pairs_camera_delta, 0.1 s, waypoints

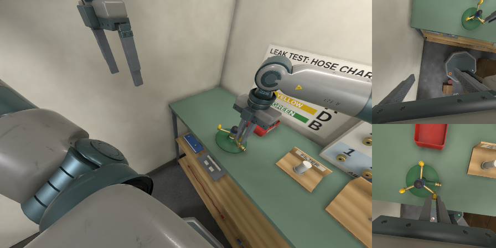R 219 57 493, 0 71 70, 53 59 -60, 14. L -191 -155 389, 0 71 70, 77 45 -46, 128. Base. Camera 490, 0 -71 -70

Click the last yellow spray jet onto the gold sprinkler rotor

R: position x=+2 y=+17 z=+13 rotation rx=+0.1 ry=-0.1 rz=+0.2 grip=-14 | L: position x=+0 y=+0 z=-1 rotation rx=+0.1 ry=+0.0 rz=+0.0 | base forward=+0 left=+0 turn_left=+0.1
